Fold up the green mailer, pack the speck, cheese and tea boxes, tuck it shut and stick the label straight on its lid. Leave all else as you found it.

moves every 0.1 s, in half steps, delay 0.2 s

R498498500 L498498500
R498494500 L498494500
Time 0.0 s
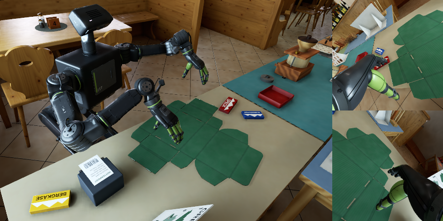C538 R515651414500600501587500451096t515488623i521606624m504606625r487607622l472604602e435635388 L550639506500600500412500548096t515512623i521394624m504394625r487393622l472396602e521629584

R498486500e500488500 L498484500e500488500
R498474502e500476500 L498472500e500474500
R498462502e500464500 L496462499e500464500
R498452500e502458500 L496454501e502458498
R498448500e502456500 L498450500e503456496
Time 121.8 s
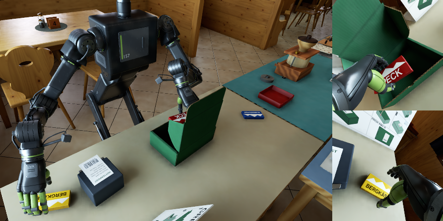C538 R415666349499600499523500403091t515493624i521600625m504599625r487600622l472599605e382642439 L535651439506600502447502585052t515484624i521417626m504417625r487417622l472420609e551644519

L500498498t501473494i500514498m500509498
L501498506498500500500t501474494
Lt501475495i500513499
hold
L502518498t500476495m500508499e510496504
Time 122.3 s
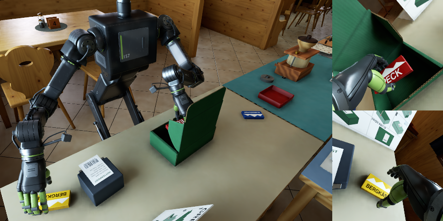C538 R415666350499600499523499403091t515493624i521600625m504599625r487600622l472599605e382643439 L533652432510599506447500585052t515484624i521417625m504417625r487417622l472420609e551638508

L507552495t500475495e516498515
L509574495t500473494i499514499m500509499e506512523
L506578499t501470492i499516498m501510498e494522523
L502570502t501468492r501505500e490522521
L499554504i500517498m501511498e491518515
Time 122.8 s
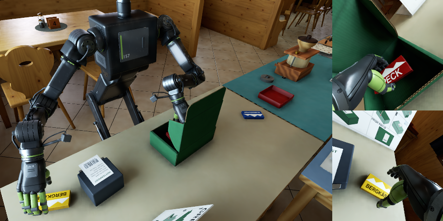C538 R415666349499600499523500403091t515493624i521600625m504599625r487600622l472599605e382642439 L534662430510599507447500585052t515485624i521417625m504417625r487417622l472420609e552638511

L499534504t500483497i500509499m500506499r500502500e494512509
L500514502t500501500i499500500m499500500r499500500
Lt500502500i500498500m500498500r499498500l500498500
Lt500504500i500496500m500496500r500495500l500495500
Lt500511500i500491500m500491500r500491500l500489500
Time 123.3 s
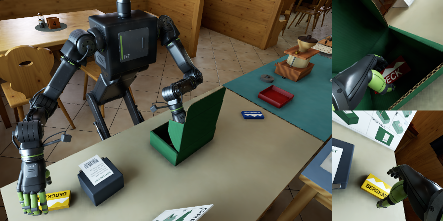C538 R415666349499600499523500403091t515493624i521600625m504599625r487600622l472599605e382643439 L534675430510599506447500585055t515486624i521417625m503417625r487417622l472420609e551642515

Lt500511500i500492500m500493500r501494500l501492500
Lt500507500i500498500m500498500r500498499l501497500
Lt500501500l500499500
Lr500501500
hold
Lt500499500
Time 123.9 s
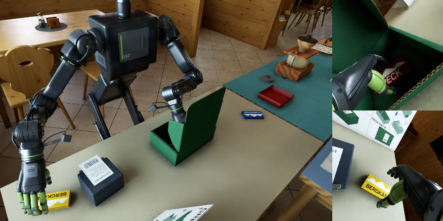C538 R415666349499600499523500403091t515493624i521600625m504599625r487600622l472599605e382643439 L534675430510599506447500585072t515497625i521410626m504410625r487410621l472410609e551642515

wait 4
R499496504 L501498504
hold
hold
hold
R507530505t500506500i500495500m500494500r500496500l500496502 L500450502
R513558508 L499404504t500507500i500494500m500494500r500493500l500493497
R509552508t500505500i500495500m500494501r500496500l500496502 L497386506t500508500i500493500m500492500r500492500l500492497e517458462
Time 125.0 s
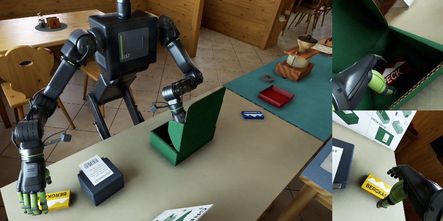C538 R415666349499600499523500403091t515493624i521600625m504599625r487600622l472599605e382643439 L534675430510599506447500585071t515496625i521410626m504410625r487410622l472410609e551643515

R503528505t500505500i500495500m500494501r500496500l500496502 L497396516i500494500e530446469
Rt500505500i500495500r500496500l500496502 L507436552495506503500e545468520
R499500504t500505500i500495500m500495500r500496500l500496502 L521480591493514505500e555502583
Rt500505500i500495500m500495500r500496500l500496501 L531500611491518506500e554514619
Rt500505500i500495500r500496500l500495501 L538502610491518506500e550504635
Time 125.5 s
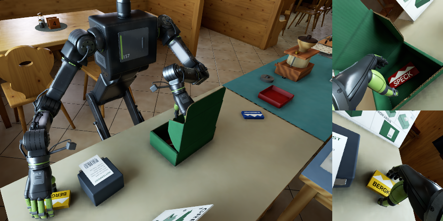C538 R417676350499600499523499403074t515502624i521591625m504591625r488593622l472593608e384646443 L534651435510599504448501586086t515504625i521403626m504403625r487402622l472402606e558633512

Rt500505500i500495500m500495500r500496500l500496500 L545504603493518507500
Rt500505500i500495500m500495500r500495500l500495500 L554504597495516505500
Rt500505500i500495500m500495500r500495500 L568506585498514502500
Rt500504500i500495500m500495500r500495500l500495500 L581506571500514500500
Rt500499500i500495500m500495500r500495500 L592506553502512498500
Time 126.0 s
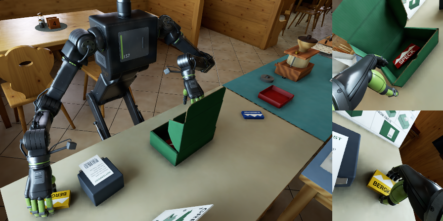C538 R417676350499600499523499403061t515509624i521584625m504586625r488587622l473585609e384646443 L544652463505600495463506593086t515504625i521403626m504403625r487402622l472402606e571632549

Rt500499500i500499500m500499500r500494500l500497500 L601506536503508494500
Rt501516498i500493499m500497499r500495500 L605508525505508493500
Rt502534494i499485498m500494499 L607510517505508493500
Rt503544488i499478496m500489498r500494499 L607508513504506490500
Rt503541488i499477496r500493499 L608508511504506490500
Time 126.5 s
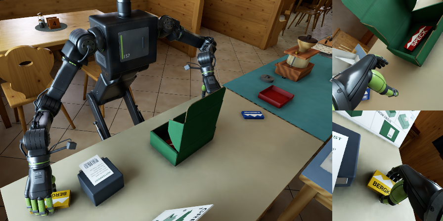C538 R417676351499600499523499403057t515510624i521581625m504581625r488580622l473580609e384646443 L567654475507600497472505596086t515504625i521403626m504402625r487402622l472402606e575617575

R500500500t502540488i500475495m501486497l500497500 L608510509504506490500
Rt502536490i500477496m501487497 L606512506504506490500
Rt500531493i500481498m501489498r501494499 L606512508503508492500
Rt499524495i500485498m500492499r501496499 L606514510503508492500
Rt499517497i500489499m500494499r501497500 L605514516503510494500
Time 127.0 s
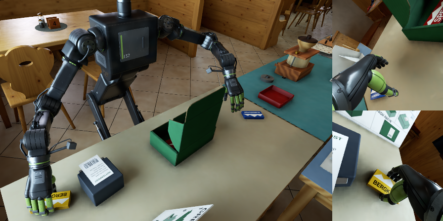C538 R417676351499600499523499403052t516514625i521581625m504581625r487580622l473578609e384646443 L600657479515599501479502598086t515504625i521403626m504402625r487402622l472402606e576612576

Rt498513498i500492499m500496499r500498500 L602516520501514494500
Rt498510499i500493500 L603520526501514496500
Rt498513499i500492500r500497499 L595522527503514496500
Rt500521497i500489499m501494499 L558514516501510496500
Rt501531494i500484498m501491499r500495499 L519504505500504498500
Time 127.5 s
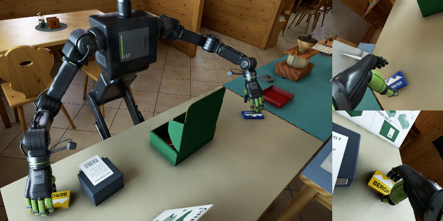C538 R417676350499600499523499403054t515512624i521580625m504581625r488580622l473577609e384646443 L629662483519598501490501600086t515504625i521403626m504402625r487402622l472402606e578614569

Rt502534492i500483497
Rm500491498l500499500
Rt501531493
Rt501528494i500485497m500491498
Rt501525495i500486498m500492498r501496500
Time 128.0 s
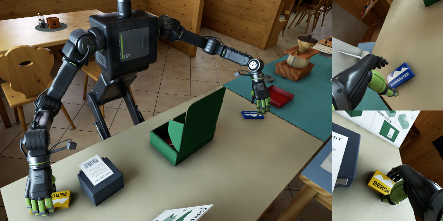C538 R417676350499600499523499403052t515513624i521580625m504580625r487580621l473577609e384646443 L636664485520598501495500600086t515504625i521403626m504402625r487402622l472402606e579615565

Rt500522497i500488499m500493499
Rt500520497i500489499m500494499
Rt500519497i500490499r500497500
Rt500518497
Rt500520497i500489499
R500484502t501524496i500487498m500493498r500496499
R498456502t501527495i500485498m500492498
R502430502
R509418508502500498500 L498496502
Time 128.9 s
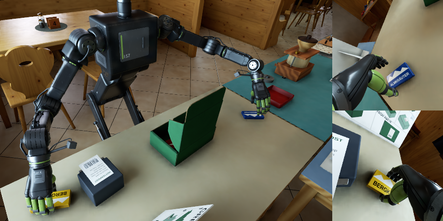C538 R417674351499600499523500403053t515512624i521580625m504580625r487580622l473576609e384646443 L636664485520598501494500600086t515504625i521403626m504402625r487402622l472402606e579615565

R525418519507496495500 L498498502
R545422530511494494500
R561434543514492492500
R570444551512490488500
R573456557510488488500
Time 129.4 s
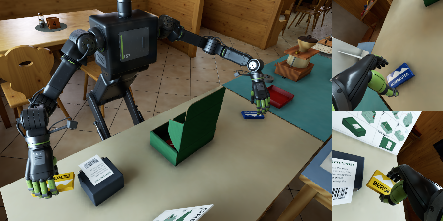C538 R424654356502600505526504404053t515512624i521580625m504580625r487580621l473576609e383641436 L636664485520598501494500600086t515504625i521403626m504402625r487402622l472402606e579615565

R574468564510486490500t501526495i499486498m501493499e532512491
R575478568506484489500
R575490570500480488500
R573496572498476489500
R570498575496474489500
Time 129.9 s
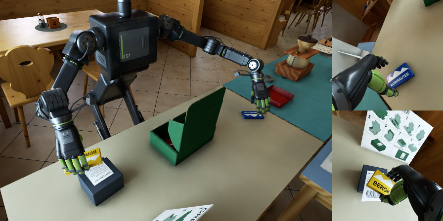C538 R445645373511599513539508408053t515513624i521580625m504580625r487580621l473576609e390642433 L636664485520598501494500600086t515504625i521403626m504402625r487402622l472402606e579615565

R570498575494472489500t501525496
R570498575492470488500
R570498575492470488500
R570498577494472491500
R570498577494476491500t501524496i500487499m500493499
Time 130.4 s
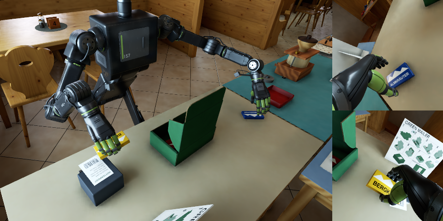C538 R463645391516598511560499420053t515512624i521580625m504580625r487580621l473576609e395649439 L636664485520598501494500600086t515504625i521403626m504402625r487402622l472402606e579615565

R570498575493480493500e540522513
R572498574495486495500
R575498570496492497500
R578500564496498499500
R583502557495500503500t501523496i500488498
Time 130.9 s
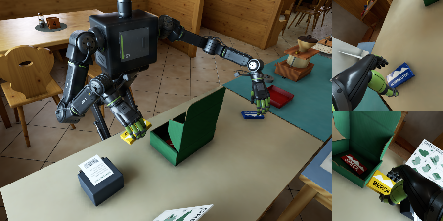C538 R483646411520598508574490434053t515512624i521580626m504580625r487580621l473576609e405654442 L636664485520598501494500600086t515504625i521403626m504402625r487402622l472402606e579615565

R589504550495500507500t501522497
R592508543494500509500
R597510537494500511500e595486490
R598512531493500515500t501524496e589464467
R599514527493500517500e586446450
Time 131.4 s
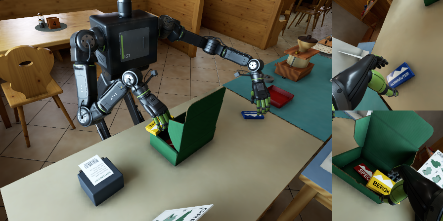C538 R510648427514599504576492435053t515512624i521580625m504580625r487580621l473576609e427656442 L636664485520598501494500600086t515504625i521403626m504402625r487402622l472402606e579615565

R597516523495502519500t501525496i500487499e590434451
R575512515495502515500e573444468
R533502506e535472486
hold
hold
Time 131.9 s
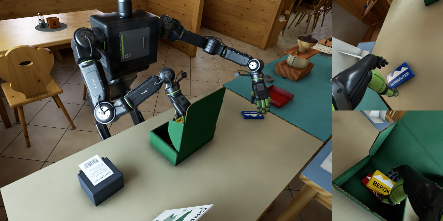C538 R534652433498600498576500435053t515512624i521580626m504580625r487580621l473576609e451642432 L637665485520598501494500600086t515504625i521403626m504402625r487402622l472402606e579615565

hold
hold
R498500500t501523496i499488498
R498500498
R496500497
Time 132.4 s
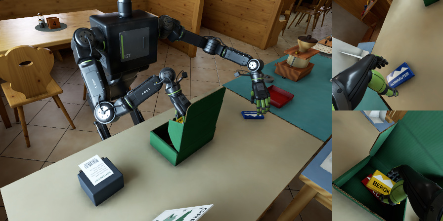C538 R534652433499600499576500435053t515512624i521580626m504580625r487580621l473576609e451642431 L636664485520598501494500600086t515504625i521403626m504402625r487402622l472402606e579615565

hold
Rt501525496i500487498r501497500
hold
R498502500
R501528496e488496488
